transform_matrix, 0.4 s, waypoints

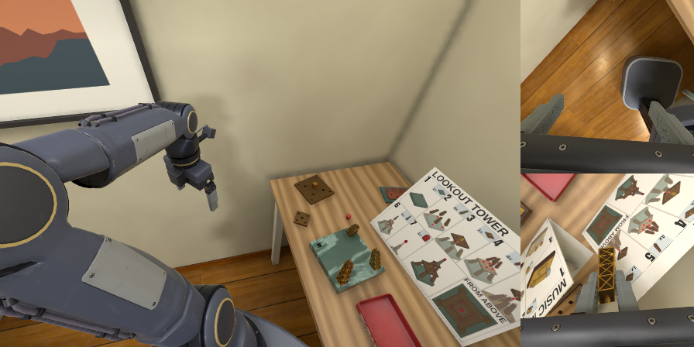R 517 -357 317, 9 2 -100, 99 12 9, 20. L 263 409 329, 0 0 -100, 0 -100 0, 110. Base. Camera 39 47 800, 58 41 -71, 58 -82 0
right matrix: -0.118 0.989 0.091 0.517 0.993 0.117 0.018 -0.357 0.007 0.093 -0.996 0.317; gripper: 0.020
left matrix: 1.000 0.000 -0.002 0.263 0.000 -1.000 0.000 0.409 -0.002 0.000 -1.000 0.329; gripper: 0.110
base: 0.000 0.000 0.000

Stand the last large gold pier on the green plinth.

right matrix: -0.380 0.920 0.099 0.510 0.925 0.376 0.062 -0.208 0.020 0.115 -0.993 0.278; gripper: 0.000
left matrix: 1.000 0.000 0.000 0.263 0.000 -1.000 0.000 0.409 0.000 0.000 -1.000 0.329
